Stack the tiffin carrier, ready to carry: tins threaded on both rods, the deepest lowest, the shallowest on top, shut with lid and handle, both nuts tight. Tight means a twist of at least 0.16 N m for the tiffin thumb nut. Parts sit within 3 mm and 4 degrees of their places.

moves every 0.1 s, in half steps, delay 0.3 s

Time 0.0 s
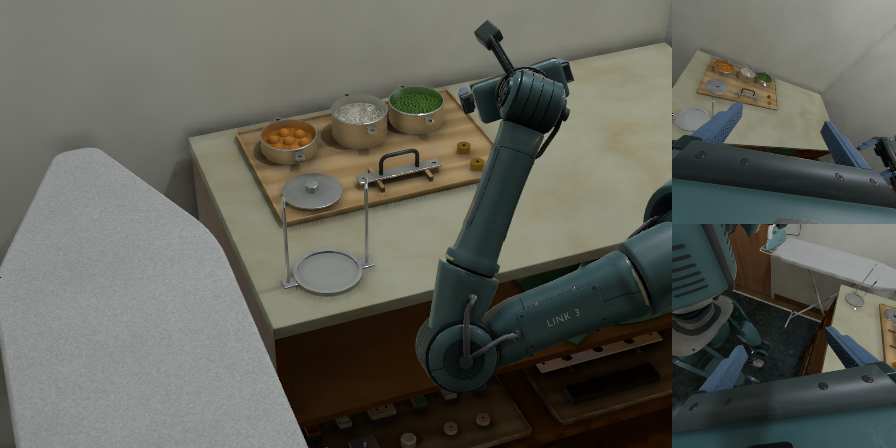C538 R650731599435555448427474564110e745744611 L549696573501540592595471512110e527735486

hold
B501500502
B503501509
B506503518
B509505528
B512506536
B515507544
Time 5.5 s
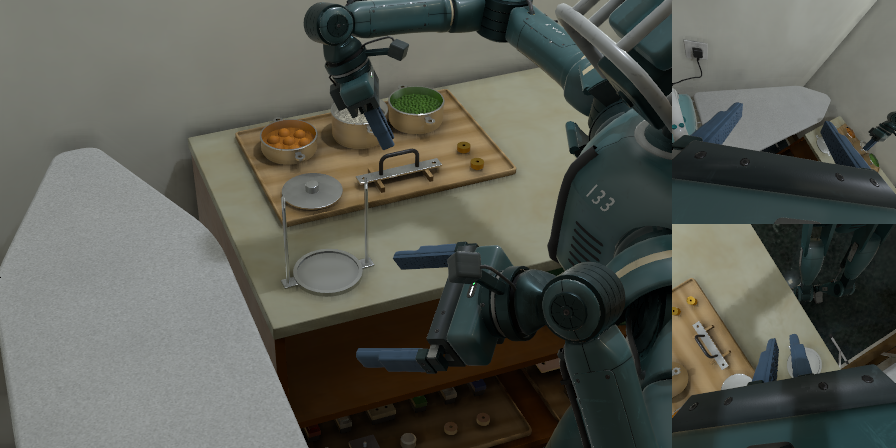C538 R511753624542590490502488401017e559712657 L503695459419540542533471590110e571735400

R478524573510462497500e488488491
R478524573510464497500
R478522573510464497500
R478524573510462497500
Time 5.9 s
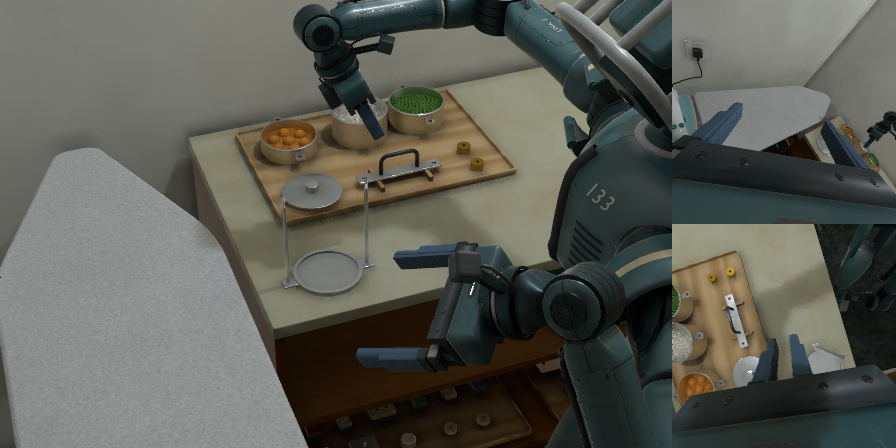C538 R507758641543590508529495404017e557708655 L503696459419540542533472590110e571735400

R478524576510462497500
R477524574510462497500
R477524572510462497500
R476524573508462498500
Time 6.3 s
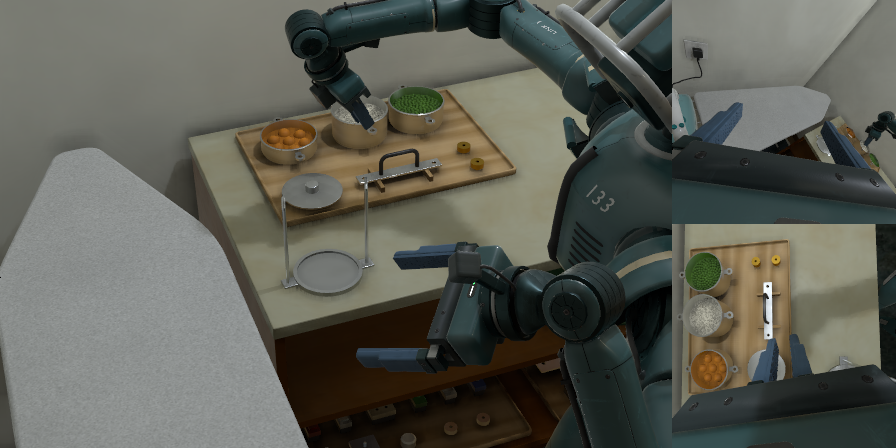C538 R502763657542587526553499416017e554708654 L503696459419540542533472590110e571735400

R476524573508464498500e496500498
R476524573510464497500e496502498
R474524574510462497500
R476524573510462497500
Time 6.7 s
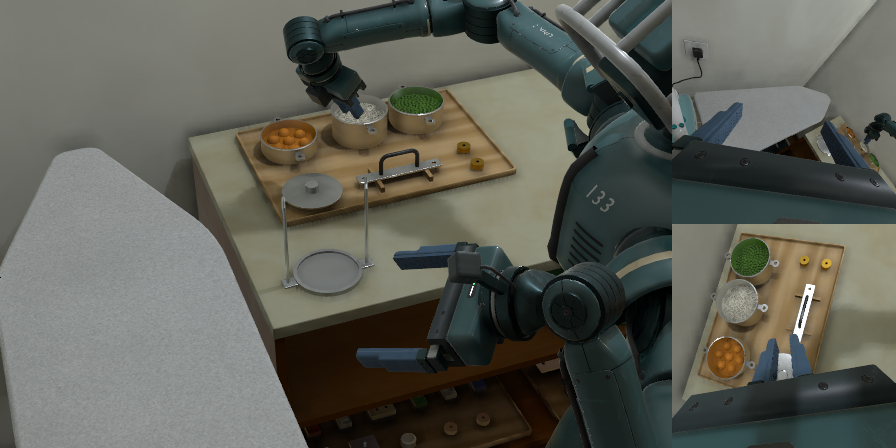C538 R498767673535584541574501433017e553710653 L503696459419540542533471590110e571735400

R473524572508462498500
R473524572508464498500
R473526572510462497500
R474524569510462497500
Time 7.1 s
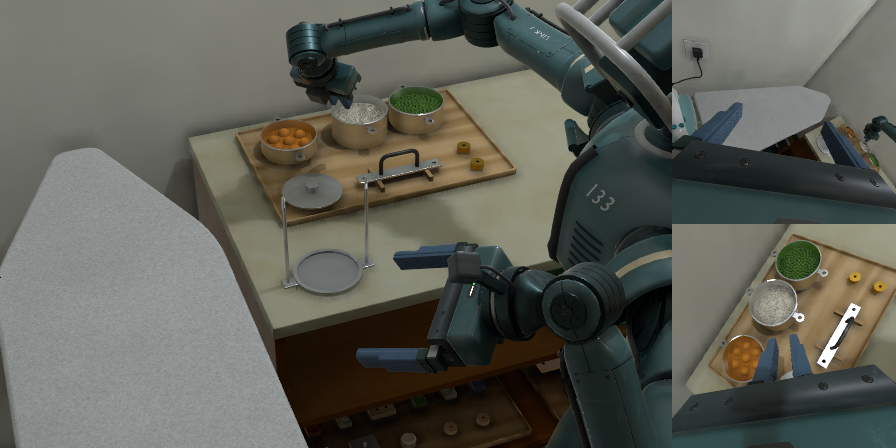C538 R492772689525580555590502456017e552711653 L503696459419540542533471590110e571736400

R475524568508464498500
R477528563508466498500
R482534541504478500500
R490538518503488501500
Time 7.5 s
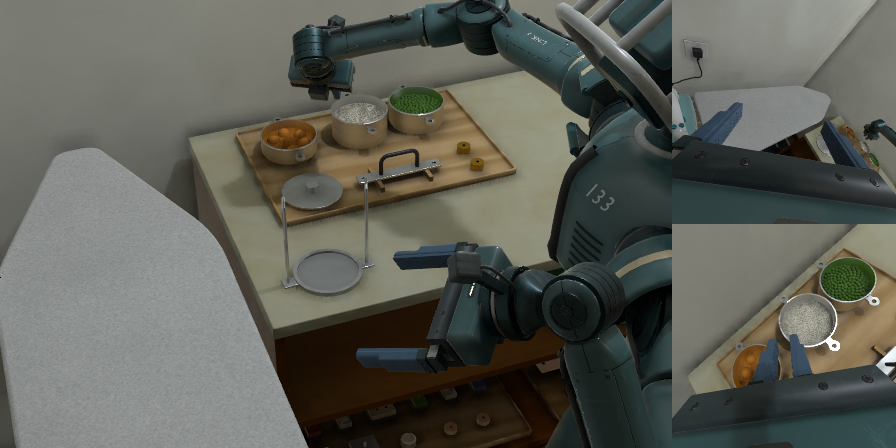C538 R487777705511575565598500482017e552715653 L503696459419540542533471590110e571736400

R494526506
R498510501
hold
hold
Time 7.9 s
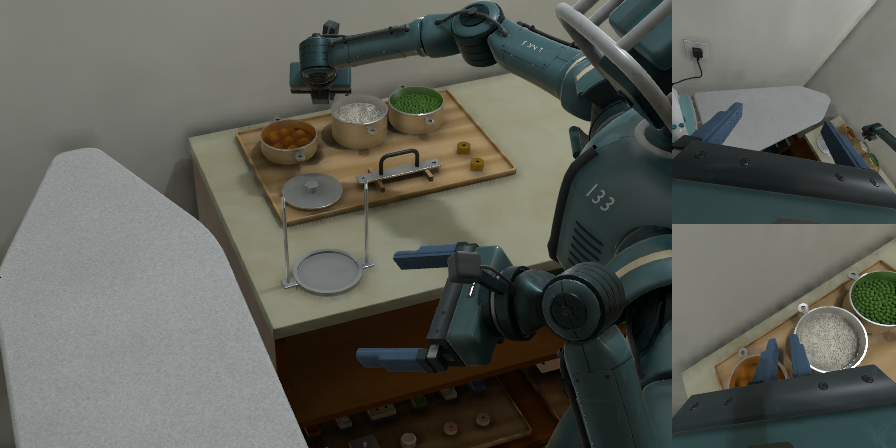C538 R484783713503573568600499497017e550719652 L503696459419540542533471590110e571735400

R514512508500502500500
R527524514500504500500
R522534510e507506503
R508536502
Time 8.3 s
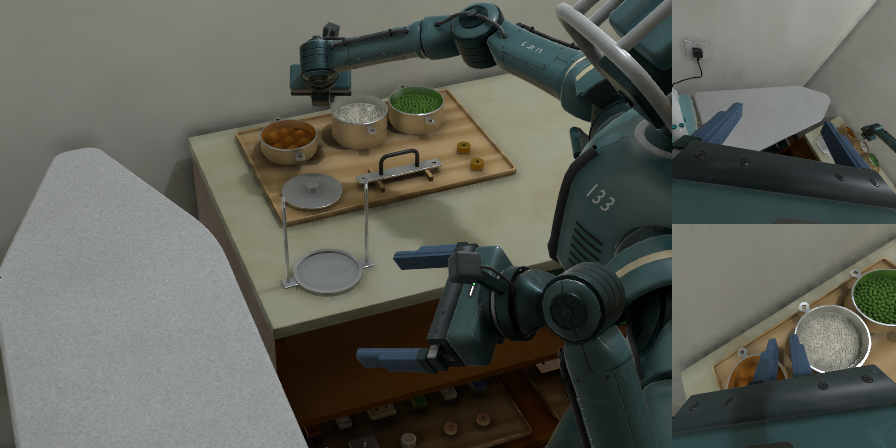C538 R484784713502573568600500497017e550720652 L503696459419540542533471590110e571735400

R497526499
R500516500
hold
R500500500
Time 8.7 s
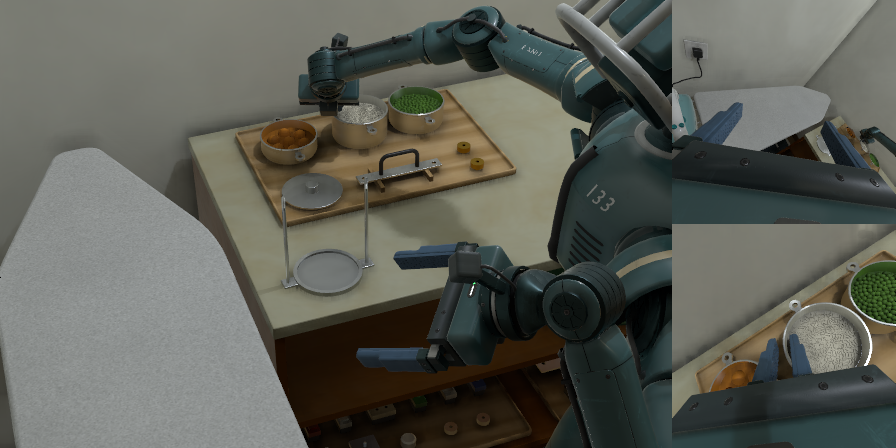C538 R488791715503573568600500495017e551722652 L503696459419540542533471590110e571735400

hold
R499500498500500500483
hold
hold
hold
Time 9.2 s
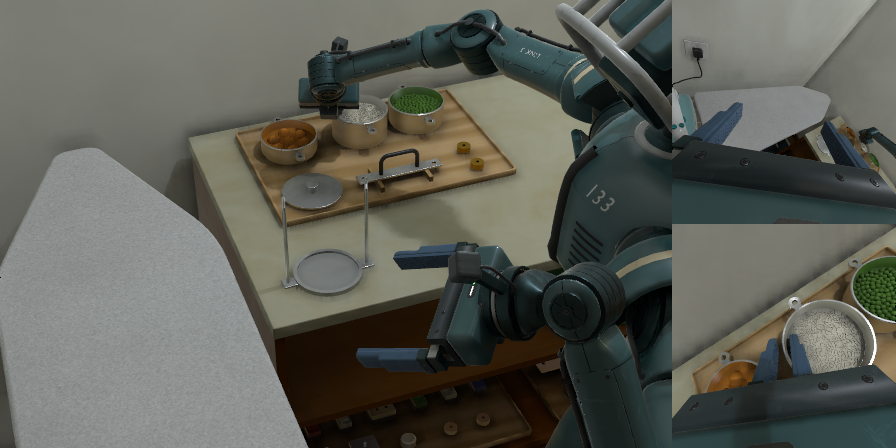C538 R488792715503573568600500495017e550723651 L503696459419540542533471590110e571735400

hold
hold
hold
hold
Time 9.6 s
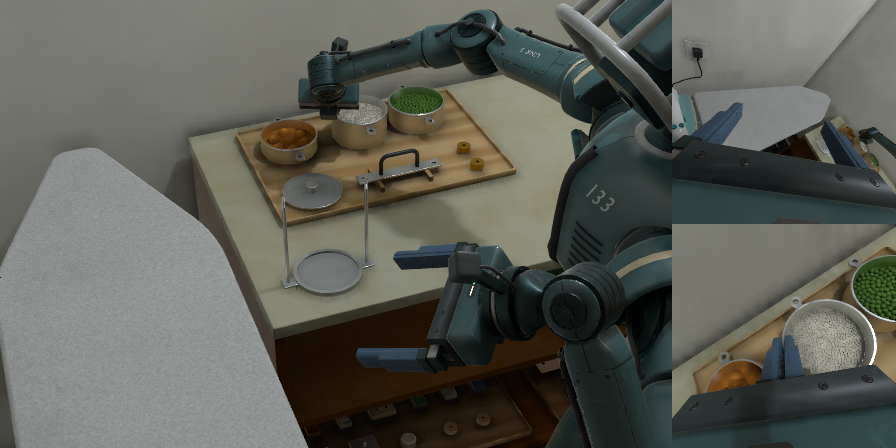C538 R488792715503573568600500495005e550723652 L503696459419540542533471590110e571735400

R499476498
R499448494502496499500
R494428471502488499500
R489418442499480498500
R484416426499474498500
R483420421500472500500
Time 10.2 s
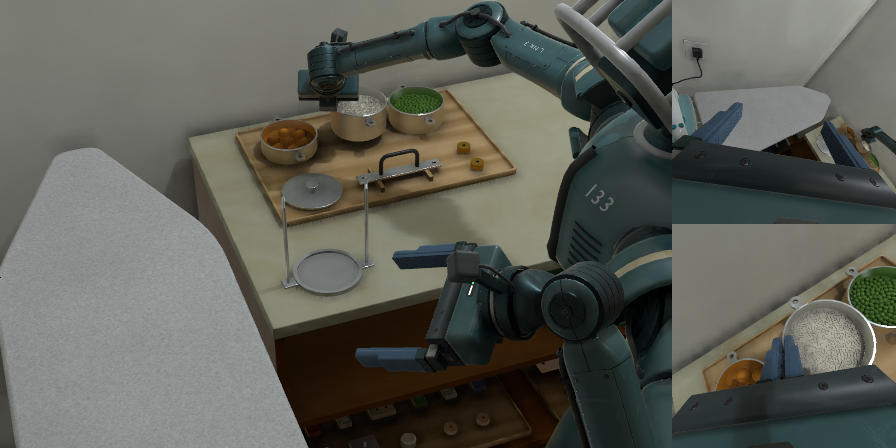C538 R487785714502572569600500498005e553720653 L503696459419540542533471590110e571735400

R483420421500472500500e536468514
R483420421499470498500e528470509
R482422420499470498500e522474506
R483422417500470500500
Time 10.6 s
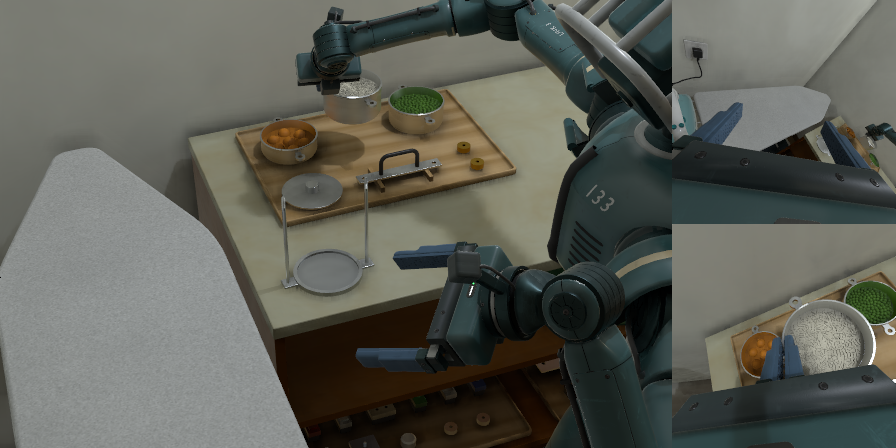C538 R484768698488573567599500517005e563712659 L503696459419540542533472590110e571735400

R486428413502470499500
R488434405502468499500
R490448397499464498500
R493464390499462498500
